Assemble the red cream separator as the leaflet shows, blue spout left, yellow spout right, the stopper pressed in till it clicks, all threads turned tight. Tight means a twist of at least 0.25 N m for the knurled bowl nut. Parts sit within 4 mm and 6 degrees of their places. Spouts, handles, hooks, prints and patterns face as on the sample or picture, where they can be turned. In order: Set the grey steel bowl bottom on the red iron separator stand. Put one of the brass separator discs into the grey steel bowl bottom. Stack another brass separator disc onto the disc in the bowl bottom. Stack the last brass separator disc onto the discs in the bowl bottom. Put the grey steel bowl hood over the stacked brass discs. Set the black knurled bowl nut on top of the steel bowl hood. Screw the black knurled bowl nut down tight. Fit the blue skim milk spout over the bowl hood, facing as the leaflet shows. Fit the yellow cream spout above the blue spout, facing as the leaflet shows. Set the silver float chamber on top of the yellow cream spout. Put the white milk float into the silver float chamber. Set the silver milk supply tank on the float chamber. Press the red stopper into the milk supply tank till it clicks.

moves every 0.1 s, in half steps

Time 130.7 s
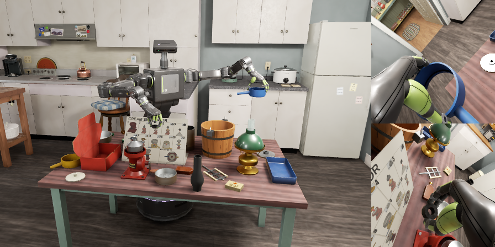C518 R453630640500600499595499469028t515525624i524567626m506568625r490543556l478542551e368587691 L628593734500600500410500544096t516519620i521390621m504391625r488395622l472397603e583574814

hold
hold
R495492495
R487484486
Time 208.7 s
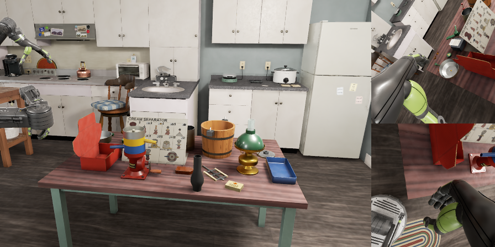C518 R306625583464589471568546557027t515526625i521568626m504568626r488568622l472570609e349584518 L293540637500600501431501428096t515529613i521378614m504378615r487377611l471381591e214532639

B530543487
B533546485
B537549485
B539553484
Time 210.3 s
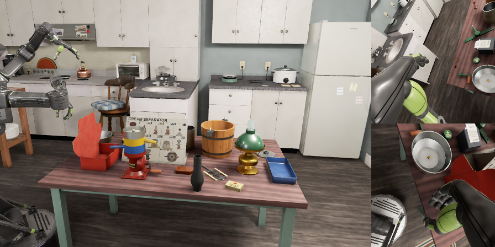C518 R303625670460589477577546544027t515526625i521568626m504568626r488568622l472570609e333584599 L299541725500600501419501441096t515529613i521378614m504378615r487377611l471381591e222533741

B509513496
B504506498
B504502500
B509500500
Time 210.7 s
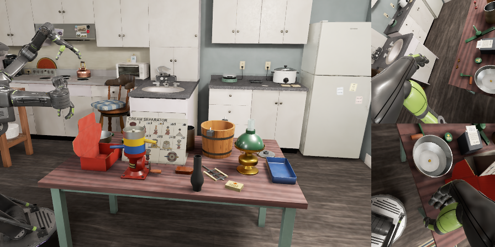C518 R303625673460589478577546544027t515526625i521568626m504568626r488568622l472570609e333584603 L300540728500600501419501442096t515529613i521378614m504378615r487377611l471381591e223533746

B516500499
B524501499
B532502499
B539502498
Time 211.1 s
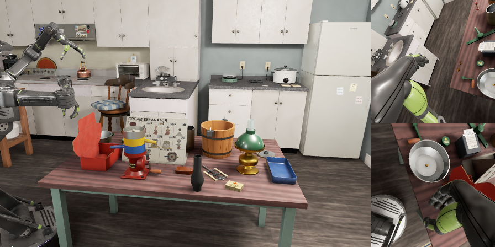C518 R311625678460589478577546543027t515526625i521568626m504568626r488568622l472570609e341584609 L308540733501600501419501442096t515529613i521378614m504378615r487377611l471381591e231533752

B544501498
B548501498
B551502498
B554502497
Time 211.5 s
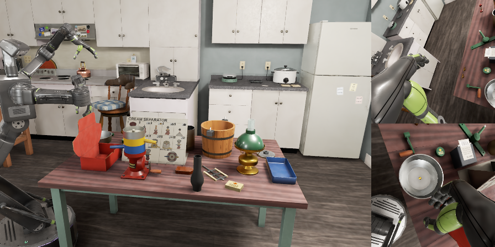C518 R328625691459589478578546543027t515526625i521568626m504568626r488568622l472570609e357584621 L325541745500600501418501443096t515529613i521378614m504378615r487377611l471381591e249533764

B555502497
B555502498
B554502498
B551502498
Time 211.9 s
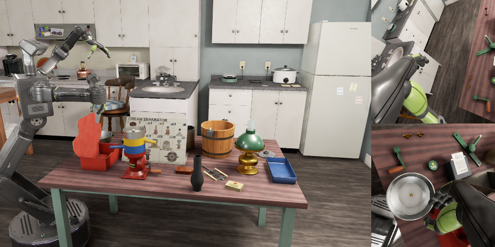C518 R347625705459589478578546542027t515526625i521568626m504568626r488568622l472570609e376584634 L345541760500600501418501443096t515529613i521378614m504378615r487377611l471381591e268533779

B548501498
B544501498
B538501498
B532502498
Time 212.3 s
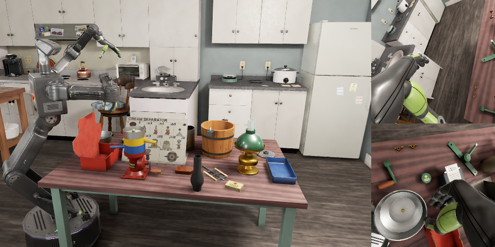C518 R363625716459589479578546542027t515526625i521568626m504568626r488568622l472570609e392584645 L362541771500600501417501444096t515529613i521378614m504378615r487377611l471381591e284533790

B525501499
B517501499
B509500500
hold
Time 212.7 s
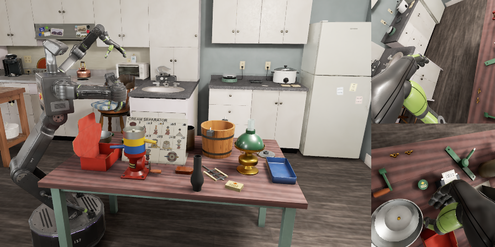C518 R370625720459589479578546542027t515526625i521568626m504568626r488568622l472570609e398584650 L368541775500600501417501444096t515529613i521378614m504378615r487377611l471381591e291533795

hold
hold
hold
hold
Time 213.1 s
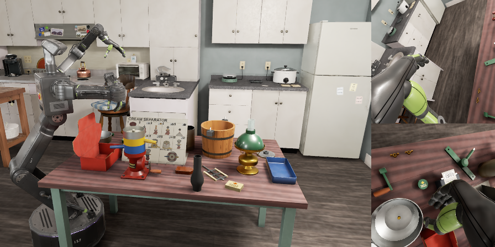C518 R369625720459589479578546542027t515526625i521568626m504568626r488568622l472570609e398584649 L367540774501600501417501444096t515529613i521378614m504378615r487377611l471381591e291533795

hold
hold
hold
hold
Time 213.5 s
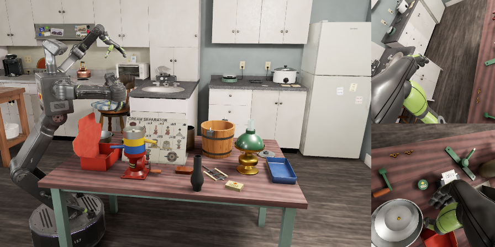C518 R370625720459589479578546542027t515526625i521568626m504568626r488568622l472570609e398584650 L368541775500600501417501444096t515529613i521378614m504378615r487377611l471381591e291533795

hold
R496508499
R494520500
R490538499
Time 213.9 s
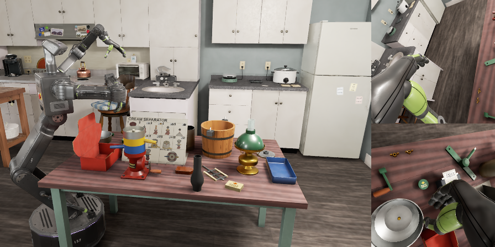C518 R369627720459589479578546542027t515526625i521568626m504568626r488568622l472570609e398585650 L368541775500600501417501444096t515529613i521378614m504378615r487377611l471381591e291533795

R488556499
R486574498
R486586498
R486590498
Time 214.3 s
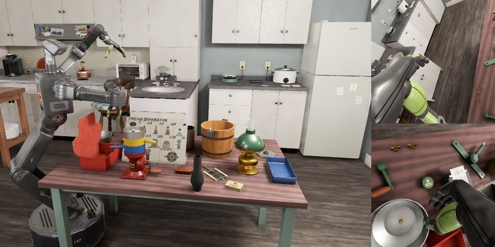C518 R367643720459589479578546542027t515526625i521568626m504568626r488568622l472570609e397593649 L368541775500600501417501444096t515529613i521378614m504378615r487377611l471381591e291533795

R488590497500500500500
R492578498e492534498
R494564498
R496542499
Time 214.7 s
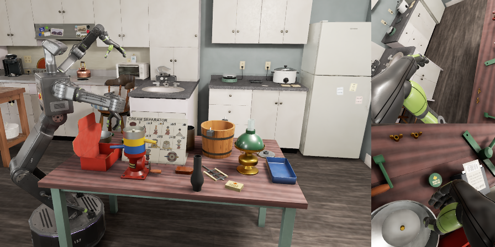C518 R366660720459588478578547542027t516526625i521568626m504568626r488568622l472570609e395602649 L368541775500600501417501444096t515529613i521378614m504378615r487377611l471381591e291533795

R496528499
R498512499
hold
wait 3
R500496500
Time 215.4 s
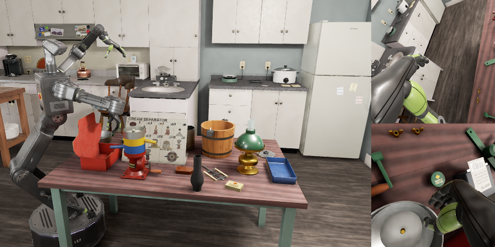C518 R365664720459589479578547542027t516526625i521568626m504568626r488568622l472570609e395604648 L368541775500600501417501444096t515529613i521378614m504378615r487377611l471381591e291533795

R502494499
hold
hold
hold
R496506501
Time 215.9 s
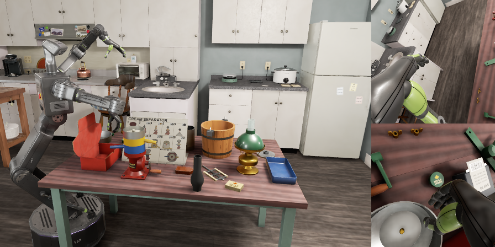C518 R366664720459589479578546542027t516526625i521568626m504568626r488568622l472570609e395603648 L368541775500600501417501444096t515529613i521378614m504378615r487377611l471381591e291533795

R496516501
R496528499
R496538499
R495542496
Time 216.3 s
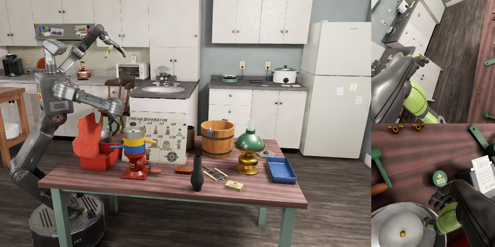C518 R365670720459588478578547541027t515526625i521568626m504568626r488568622l472570609e394607648 L368541775500600501417501444096t515529613i521378614m504378615r487377611l471381591e291533795

R494540498500498500500t499505500i500494500m500494500r500494500l500495500
R494532498
R496520499t500505500i500494500m500494500r500494500l500495500
Rt500505500i500494500m500494500r500494500l500495500
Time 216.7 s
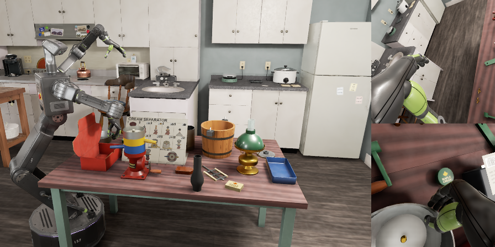C518 R365677719459588478578547542016t515531625i521562626m504562626r488562622l472565609e393610648 L368541775500600501417501444096t515529613i521378614m504378615r487377611l471381591e291533795

R498500499t500505500i500494500m500494500r500494500l500495500
R498498499t500505500i500494500m500493500r500494500l500495500
Rt500505500i500493500m500493500r500494500l500495500
Rt500505500i500499499m500494499r500494500l500495500
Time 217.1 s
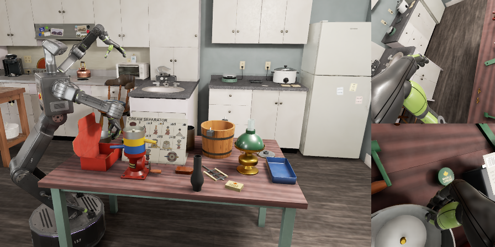C518 R365678719459588478578547542003t515537625i521555626m504554626r488555622l472559609e392610648 L368541775500600501417501444096t515529613i521378614m504378615r487377611l471381591e291533795

Rt500505500l500495500
Rt500505499i500495499r500494499l501492500
Rt501512496i500490498m501496498
Rt502517493i499487496m501494497
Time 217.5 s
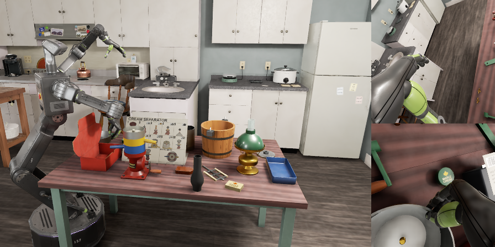C518 R365678719459589478578547542000t515539625i521554626m504552626r488548621l472551609e392610648 L368541775500600501417501444096t515529613i521378614m504378615r487377611l471381591e291533795

Rl500498500
Rt502517493i499487495m501492497
Ri499487495
Rt502518493
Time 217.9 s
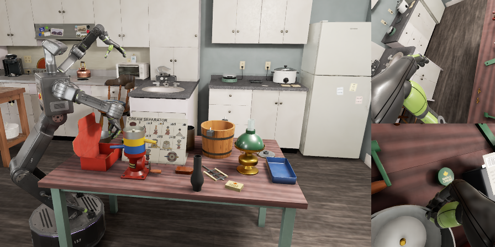C518 R365678719459589478578546542000t516540624i521552626m505551626r488547621l472549609e392611648 L368541775500600501417501444096t515529613i521378614m504378615r487377611l471381591e291533795

Ri498487495
Rm500493496
Rt501519492
hold
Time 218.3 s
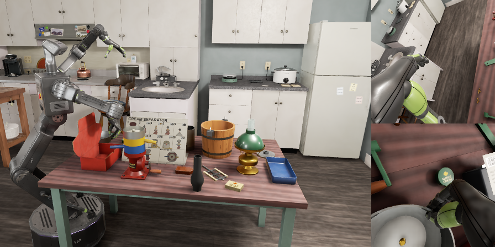C518 R365678719459589478578546542000t515540624i521552626m504551626r488547621l472549609e392611648 L368541775500600501417501444096t515529613i521378614m504378615r487377611l471381591e291533795

hold
R495488505
R492480512
R487472525
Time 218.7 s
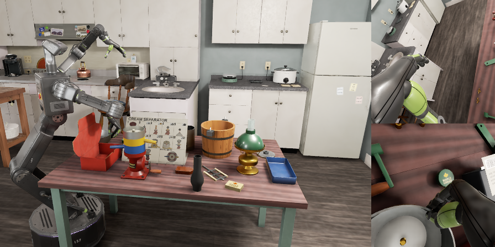C518 R364675721460589478578546542000t515540624i521553626m504551626r488547621l472549609e393610650 L368541775500600501417501444096t515529613i521378614m504378615r487377611l471381591e291533795

R483466537e504488545
R483452547e505480555
R486434550
R495414540i499486494
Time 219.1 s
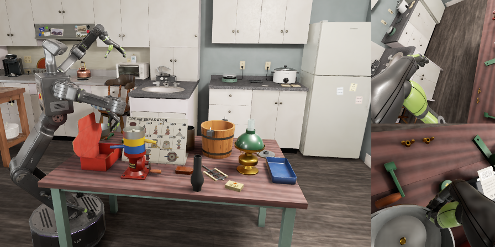C518 R361664731459589478578546542000t515540624i521553626m504551626r488547621l472549609e394607660 L368541775500600501417501444096t515529613i521378614m504378615r487377611l471381591e291533795

R504398530
R514392518
R518390511
R521392506e508442508
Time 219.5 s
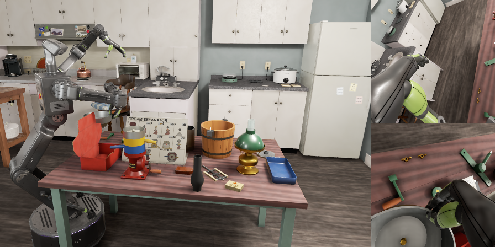C518 R364641735460589479578546542000t515540624i522552626m504551626r488547621l472549609e396596665 L368541775500600501417501444096t515529613i521378614m504378615r487377611l471381591e291533795

R525392501497498503500e507440504
R534398489498496501500e508440488
R543406473499496502500e508428465 Le503504497
R554414457e507432446
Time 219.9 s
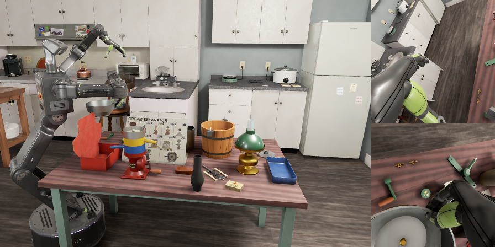C518 R372620731460589477577546544000t516540624i522552626m504551626r488547621l472549609e397582661 L368541775500600501417501444096t515529613i521378614m504378615r487377611l471381591e291533795

R557424445499498502500
R562434436499496502500e499464429
R566448429t502519493i497485494m500493497e495464424
R566458427498496501500e491476421
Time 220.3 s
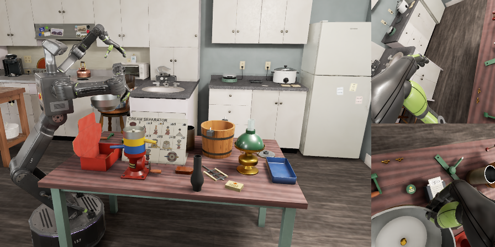C518 R386607717460589477576546546000t515540624i521552626m504551626r488547621l472549609e397573645 L368540775500600501417501444096t515529613i521378614m504378615r487377611l471381591e291533795

R565464425498496501500
R564472420498496501500
R565476418
R565478418499496502500
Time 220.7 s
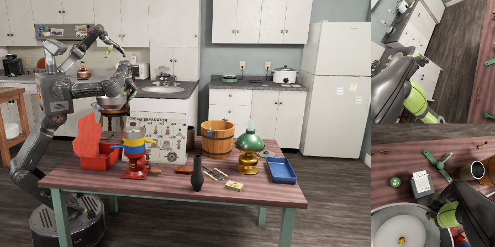C518 R401602699461589475575546548000t515540624i519553626m503551626r488547621l472549609e394572629 L368541775500600501417501444096t515529613i521378614m504378615r487377611l471381591e291533795

R563480418
R561482415498496501500
R561482417498496501500
R561482417498496501500e480500459
